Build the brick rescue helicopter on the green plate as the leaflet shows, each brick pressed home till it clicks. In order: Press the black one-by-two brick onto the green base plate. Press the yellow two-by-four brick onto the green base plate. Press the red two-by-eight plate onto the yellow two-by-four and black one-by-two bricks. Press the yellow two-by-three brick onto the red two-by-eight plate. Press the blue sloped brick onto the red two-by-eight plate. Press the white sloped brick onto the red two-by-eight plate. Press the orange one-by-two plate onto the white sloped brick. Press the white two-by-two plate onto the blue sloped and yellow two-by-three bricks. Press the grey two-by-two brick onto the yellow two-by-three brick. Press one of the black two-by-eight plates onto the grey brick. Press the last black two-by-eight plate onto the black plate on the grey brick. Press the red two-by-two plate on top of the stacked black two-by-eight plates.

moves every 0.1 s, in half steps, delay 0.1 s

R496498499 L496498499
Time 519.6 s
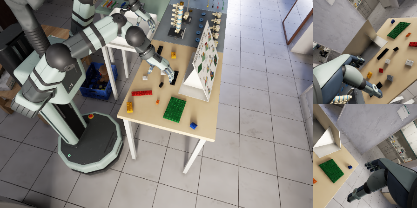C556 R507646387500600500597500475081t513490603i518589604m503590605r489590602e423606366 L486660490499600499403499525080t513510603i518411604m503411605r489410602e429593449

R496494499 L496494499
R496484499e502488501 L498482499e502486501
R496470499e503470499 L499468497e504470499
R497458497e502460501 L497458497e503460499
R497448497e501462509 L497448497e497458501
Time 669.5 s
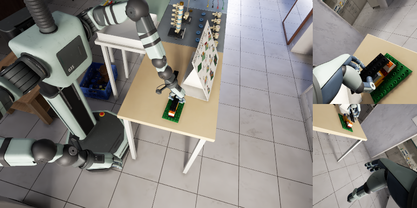C556 R456690305500600500598500518081t513490603i518589604m503590605r489590602e367620290 L531707397490599504406490531017t514482591i514442591m505462553r492465547e481598430

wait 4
L499500504
hold
L499498504
L499498504
hold
L499500504497500501500
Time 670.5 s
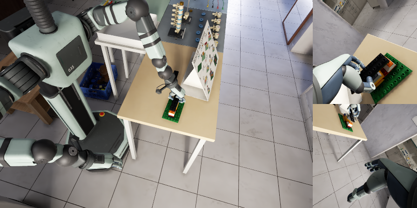C556 R456690305500600500598500518081t513490603i518589604m503590605r489590602e367620290 L531707397490599504406490531017t514482591i514442591m505462553r492465547e482598430

L498498506484500509500
L497498508473498516500
L499502508481498512500
L498508506
L498510499497500501500
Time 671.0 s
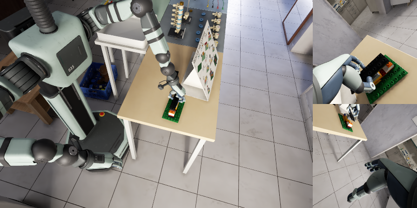C556 R456690305500600500598500518081t513490603i518589604m503590605r489590602e367620290 L531708398482598491406486532017t514482591i514442591m505462553r492465547e485599438

L499508497
L499504502
L499502504
hold
hold
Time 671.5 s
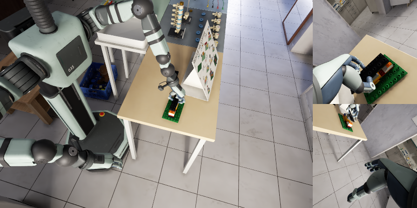C556 R456690305500600500598500518081t513490603i518589604m503590605r489590602e367620290 L531709397482598490406486532017t514482591i514442591m505462553r492465547e486600439

hold
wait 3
L499500502501500498500
L499502502
L497502501
L499502502t501493496i501506498r500499500
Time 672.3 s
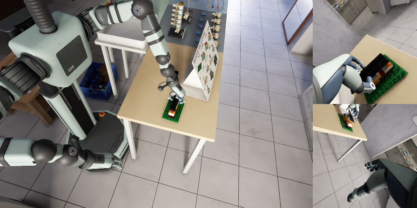C556 R456690305500600500598500518081t513490603i518589604m503590605r489590602e367620290 L531710397483598490406486532017t514482591i514442591m505462553r492465547e486600438

L499504502
hold
hold
hold
L499504502t501490496i502512496
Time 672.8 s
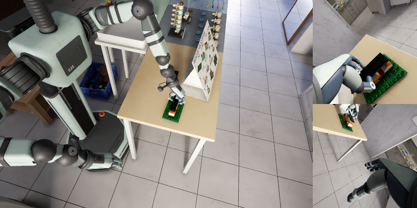C556 R456690305500600500598500518081t513490603i518589604m503590605r489590602e367620290 L531710397483598490406487532016t514481590i514441592m505462553r492464547e486601438

L499508502t501487495i503515494
L499510502t501486494
L499514502
L497514501i501515493
L497514501
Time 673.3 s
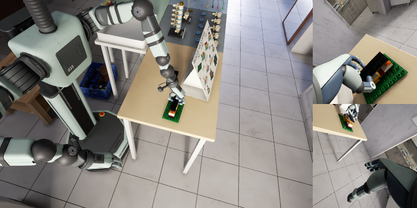C556 R455690305500600500598500518081t513490603i518589604m503590605r489590602e367620290 L531711397483598490406487532016t515481590i516442591m505462553r492464547e487602438

L499516504
L499518504
hold
L499518504
hold
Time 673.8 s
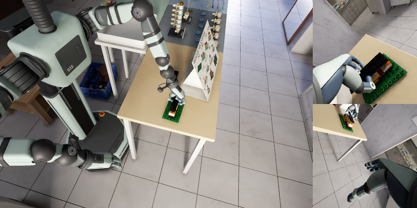C556 R455690305501600500598499518081t513490603i518589604m503590605r489590602e367620290 L531712397483598490406487532016t514481590i514442590m505462553r492464547e487603437

hold
L499508504t500493498i501507498
L499500504t499500500i500501500
L499500504t500501500i500499500
hold
Lt500501500i500499500
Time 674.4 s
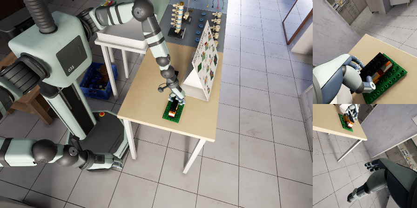C556 R456690305500600500598500518081t513490603i518589604m503590605r489590602e367620290 L531712397482598490406486532017t514482590i514442590m505462553r492464547e487602437

L498496506t500502500i500499500
L499484504t499506500i499495500
L498470506t499503500i499497500m500501503r500501502
L496452524t499504500i499495500m500501504r500501504
L495444551503498499500t499504501i499494501m500500505r500501504
